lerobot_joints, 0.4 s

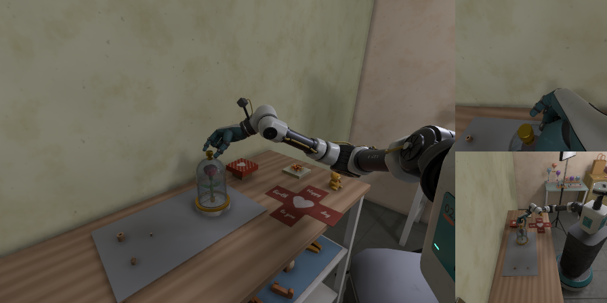R joints 23 60 113 52 -60 80, 576 -396 238, 50 58 -64, 77 -64 1, 37, tips 15 11 125, 15 84 126, 6 43 74, -10 41 64, -22 40 58. Torso joints 269. Base. Camera 321 293 540, 25 -89 -38, -97 -26 -3
{"j1.pos": 23.0, "j2.pos": 60.3, "j3.pos": 113.3, "j4.pos": 51.6, "j5.pos": -60.3, "j6.pos": 80.4, "grip.pos": 39, "thumb_x.pos": 15.3, "thumb_y.pos": 10.9, "thumb_z.pos": 124.9, "index_x.pos": 15.4, "index_y.pos": 83.6, "index_z.pos": 125.9, "middle_x.pos": 6.4, "middle_y.pos": 43.2, "middle_z.pos": 73.7, "ring_x.pos": -9.8, "ring_y.pos": 41.2, "ring_z.pos": 64.0, "little_x.pos": -21.8, "little_y.pos": 39.6, "little_z.pos": 58.1, "t1.pos": 268.5, "forward.pos": 0.0, "left.pos": 0.0, "turn_left.pos": 0.0}

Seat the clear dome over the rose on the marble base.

{"j1.pos": 33.4, "j2.pos": 59.9, "j3.pos": 112.8, "j4.pos": 55.4, "j5.pos": -70.0, "j6.pos": 79.0, "grip.pos": 48, "thumb_x.pos": 15.4, "thumb_y.pos": 4.5, "thumb_z.pos": 124.7, "index_x.pos": 15.5, "index_y.pos": 88.8, "index_z.pos": 125.6, "middle_x.pos": 6.4, "middle_y.pos": 43.5, "middle_z.pos": 73.4, "ring_x.pos": -9.8, "ring_y.pos": 40.3, "ring_z.pos": 65.6, "little_x.pos": -21.0, "little_y.pos": 39.1, "little_z.pos": 59.4, "t1.pos": 268.6, "forward.pos": 0.0, "left.pos": 0.0, "turn_left.pos": 0.0}
